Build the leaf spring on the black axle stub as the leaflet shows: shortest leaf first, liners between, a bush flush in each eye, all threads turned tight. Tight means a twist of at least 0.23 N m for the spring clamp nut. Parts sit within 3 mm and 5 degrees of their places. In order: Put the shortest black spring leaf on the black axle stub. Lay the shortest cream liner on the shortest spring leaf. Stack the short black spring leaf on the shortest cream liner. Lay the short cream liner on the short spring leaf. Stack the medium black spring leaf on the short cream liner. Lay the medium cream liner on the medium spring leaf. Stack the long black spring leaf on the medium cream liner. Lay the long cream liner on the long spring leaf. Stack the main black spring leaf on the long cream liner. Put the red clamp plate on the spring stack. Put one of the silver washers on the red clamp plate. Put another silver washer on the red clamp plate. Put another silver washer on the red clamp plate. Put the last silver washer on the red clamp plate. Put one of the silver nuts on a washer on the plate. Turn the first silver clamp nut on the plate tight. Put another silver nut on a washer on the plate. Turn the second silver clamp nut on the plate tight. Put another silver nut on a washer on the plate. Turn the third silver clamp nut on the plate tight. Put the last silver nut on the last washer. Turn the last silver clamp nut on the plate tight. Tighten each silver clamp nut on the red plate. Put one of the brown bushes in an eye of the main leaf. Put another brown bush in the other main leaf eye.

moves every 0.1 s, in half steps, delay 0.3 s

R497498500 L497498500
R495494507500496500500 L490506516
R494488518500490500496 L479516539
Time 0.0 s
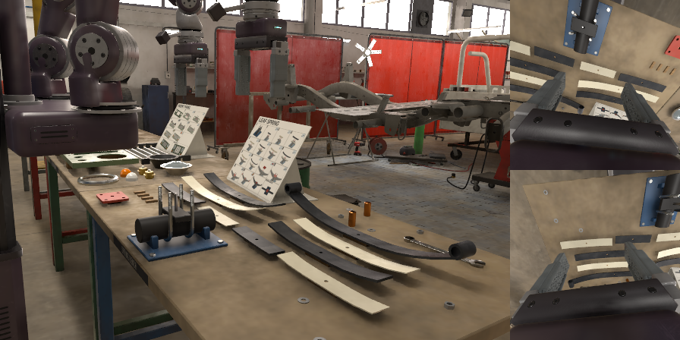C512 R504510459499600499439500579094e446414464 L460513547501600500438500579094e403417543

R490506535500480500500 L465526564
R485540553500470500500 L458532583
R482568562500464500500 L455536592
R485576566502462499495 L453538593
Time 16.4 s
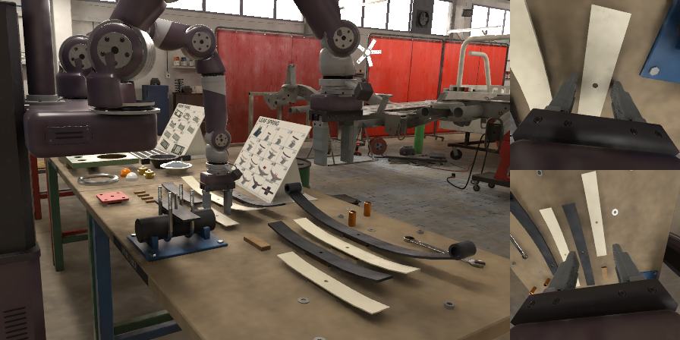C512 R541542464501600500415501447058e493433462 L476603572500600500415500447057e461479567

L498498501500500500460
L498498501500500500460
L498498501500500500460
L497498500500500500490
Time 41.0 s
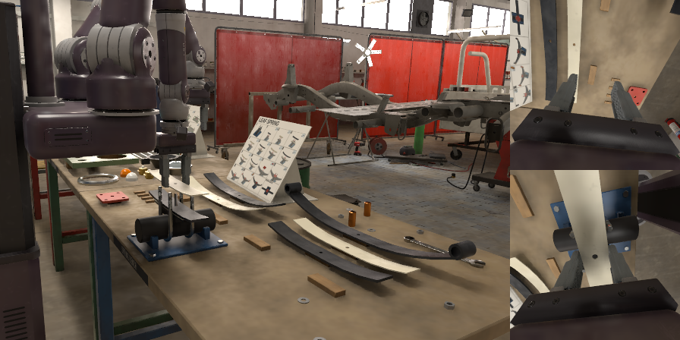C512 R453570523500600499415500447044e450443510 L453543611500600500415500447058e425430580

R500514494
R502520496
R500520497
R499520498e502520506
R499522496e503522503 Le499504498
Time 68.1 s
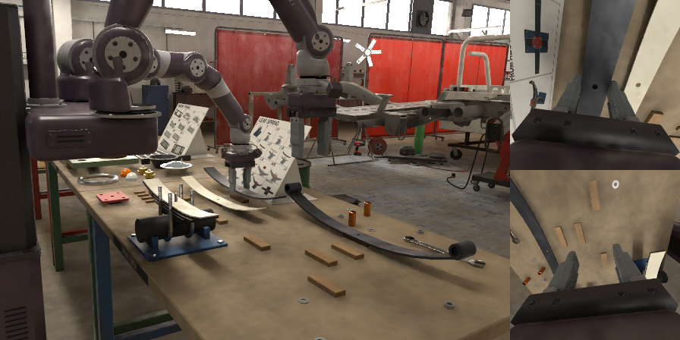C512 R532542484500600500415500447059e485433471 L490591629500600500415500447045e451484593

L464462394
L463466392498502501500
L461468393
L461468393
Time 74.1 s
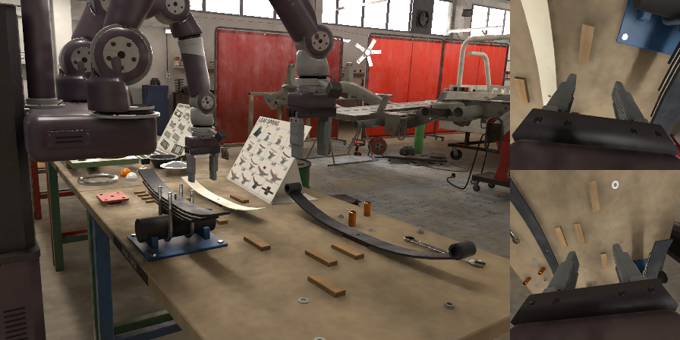C512 R532542483501600500415501447059e485433472 L465578579500600498416499445061e443456568

L516538602502498499500
L517536596
L513536576
L509536550
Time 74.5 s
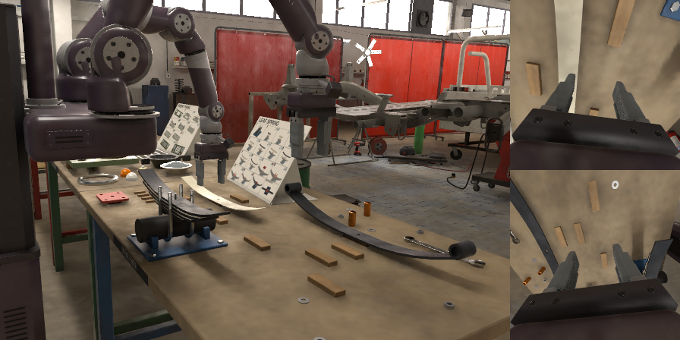C512 R532542483501600500415501447059e485433472 L470586603500600499417500444064e444470584

L502522524
hold
L498498501
hold
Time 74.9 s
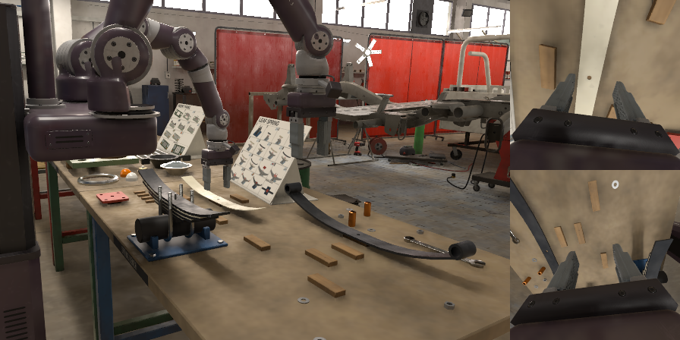C512 R532542483501600500415501447059e485433471 L473594617501600499417500444064e444479590

L498504501500500500493
L501522504500498500500
L502540506501498502500
L501542504
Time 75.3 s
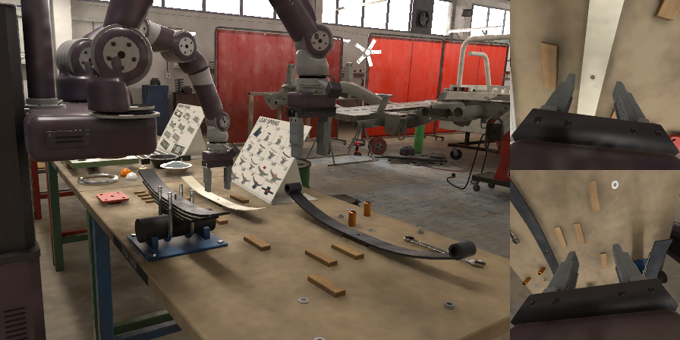C512 R532542483501600500415501447059e485433472 L472594617501600500417501444064e443479590

L498534501
L499518498
L499504498
hold
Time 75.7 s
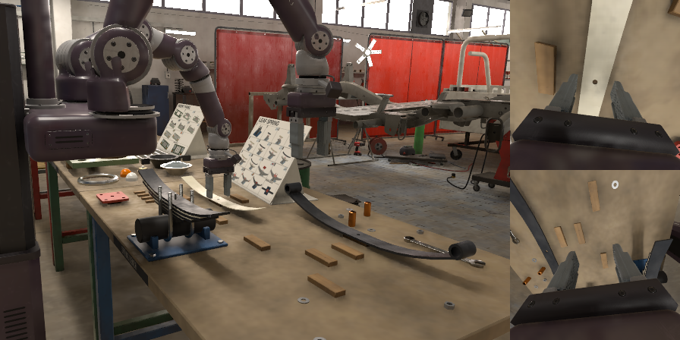C512 R532542483501600500415500447059e485433472 L473602618500600500418500443057e445488591

hold
L499498498500500500460
L499498498500500500460
L497498500500500500460
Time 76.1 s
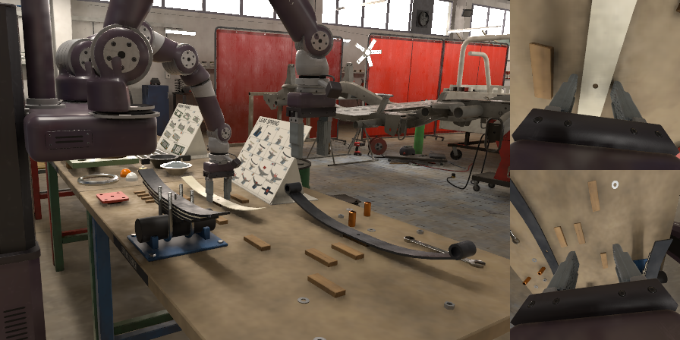C512 R532542483501600500415501447059e485433472 L473603618500600500418500443057e445488591

L497498500500500500490
L499498498500500500490
L499498498502500499490
hold
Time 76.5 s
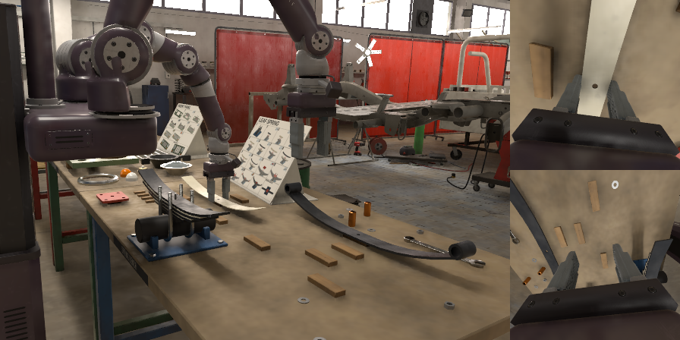C512 R532542483501600500415500447059e485433472 L473603618500600500418500443044e445488591

hold
hold
hold
hold
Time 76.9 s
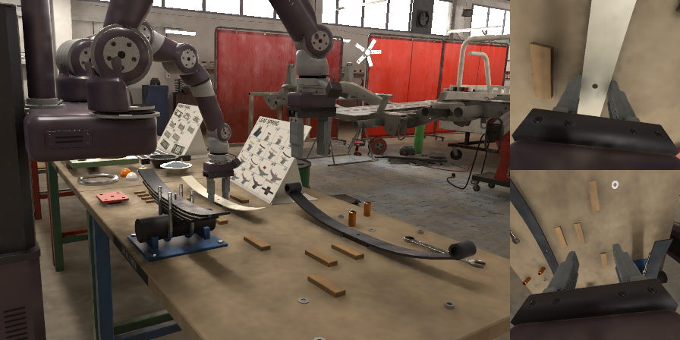C512 R532542483501600500415500447059e485433472 L473603618500600501418501443044e445488591

L498472494
L496444483
L491430455
L485434424
L480442403498502501500
L477450396
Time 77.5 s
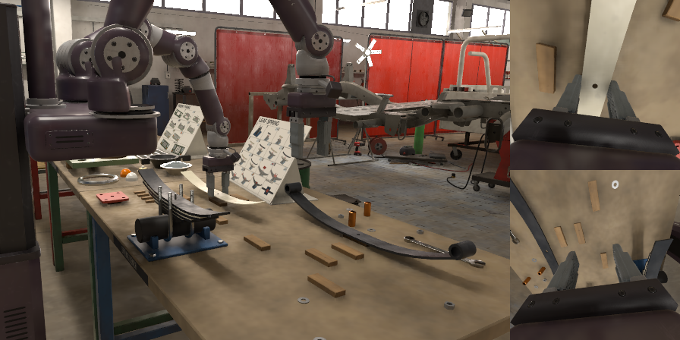C512 R532542483501600500415500447059e485433472 L473596616501600501418501443044e444483590

L475454395
L476454392
L476456392498502501500
L476456392
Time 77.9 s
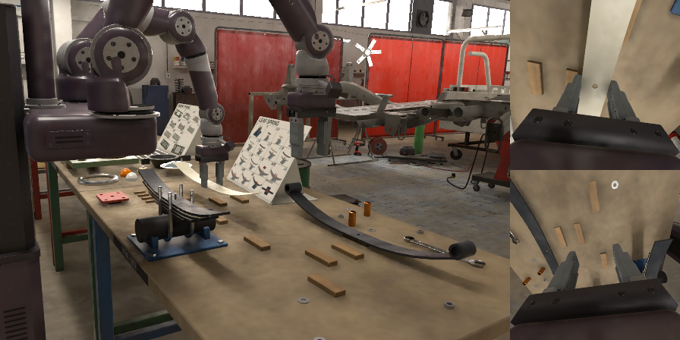C512 R532542483500600500415500447059e485433472 L469585596501600501417501444044e444467580

L475456395498504501500
L477454396
L477456393
L480458393
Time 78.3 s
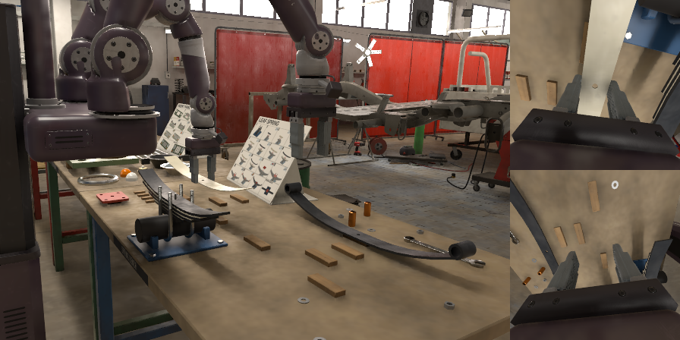C512 R532542483500600500415500447059e485433472 L464576574501600502417502444044e443455566

L483470391497502500500
L486482388497504500500
L479492386
L470498391
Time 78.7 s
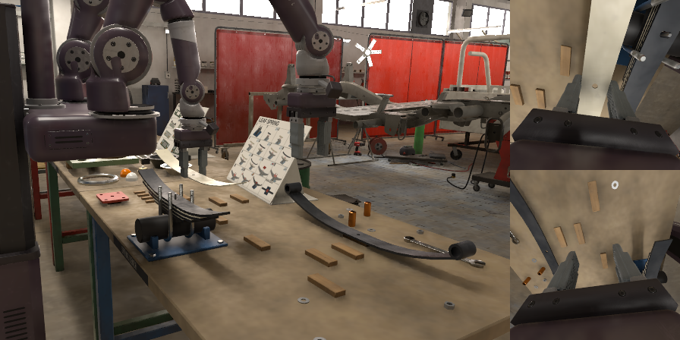C512 R532542483500600500415500447059e485433472 L460568552501600502416502445044e440445550

L470504413498502501500
L475510437
L487508466
L494504487497500500500
